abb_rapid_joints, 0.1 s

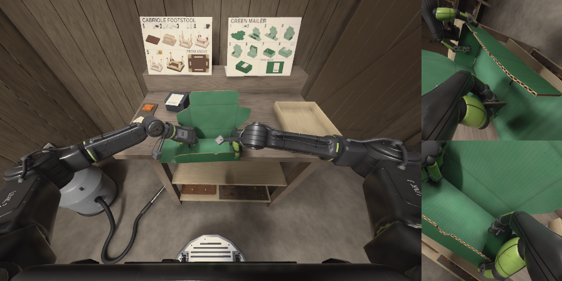R joints 73 40 -88 115 38 -75 76, 483 -105 911, 1 1 -100, 100 9 1, 59, tips 15 9 124, 23 83 126, 6 83 125, -10 40 66, -22 39 59. L joints 63 41 -77 92 83 -42 -60, 541 99 882, 47 -2 -88, 7 100 1, 0, tips 11 -38 123, 22 -48 124, 5 -50 123, -10 -43 55, -22 -42 51. Torso joints 442. Base. Head 0 49. Camera 98 0 1408, 66 0 -75, 0 -100 0
T_ROB_R: MoveAbsJ [72.5,40.1,-87.9,114.9,37.8,-75.4,75.5], vmax, fine, tool0;
T_ROB_R: g_MoveTo 58.6;
T_ROB_R: Set_thumb [15.2,9.5,124.4];
T_ROB_R: Set_index [23.4,82.9,125.8];
T_ROB_R: Set_middle [6.2,83.2,125.4];
T_ROB_R: Set_ring [-9.9,40.3,66.2];
T_ROB_R: Set_little [-21.6,38.8,59.4];
T_ROB_L: MoveAbsJ [63.4,41.5,-77.2,92.2,83.1,-42.4,-60.4], vmax, fine, tool0;
T_ROB_L: g_MoveTo 0.0;
T_ROB_L: Set_thumb [10.6,-37.9,123.3];
T_ROB_L: Set_index [22.1,-48.4,124.0];
T_ROB_L: Set_middle [5.5,-49.6,123.3];
T_ROB_L: Set_ring [-9.8,-43.1,55.5];
T_ROB_L: Set_little [-21.8,-41.8,50.6];
Set_torso [441.6];
Set_base [0.0,0.0,0.0];
Set_head [-0.1,48.7];

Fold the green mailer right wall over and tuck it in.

T_ROB_R: MoveAbsJ [72.5,40.1,-87.9,114.6,37.9,-75.3,75.4], vmax, fine, tool0;
T_ROB_R: g_MoveTo 59.5;
T_ROB_R: Set_thumb [16.4,10.0,124.4];
T_ROB_R: Set_index [23.4,85.9,125.8];
T_ROB_R: Set_middle [6.3,86.6,125.4];
T_ROB_R: Set_ring [-9.9,40.6,66.6];
T_ROB_R: Set_little [-21.2,38.9,58.8];
T_ROB_L: MoveAbsJ [62.7,40.8,-77.6,90.6,83.8,-42.3,-61.8], vmax, fine, tool0;
T_ROB_L: Set_thumb [21.4,-78.8,99.4];
T_ROB_L: Set_index [18.5,-31.2,114.3];
T_ROB_L: Set_middle [4.7,-32.5,113.1];
T_ROB_L: Set_ring [-9.8,-43.0,55.4];
T_ROB_L: Set_little [-21.4,-41.8,50.7];
Set_base [0.1,0.0,0.0];
Set_head [0.0,48.6];
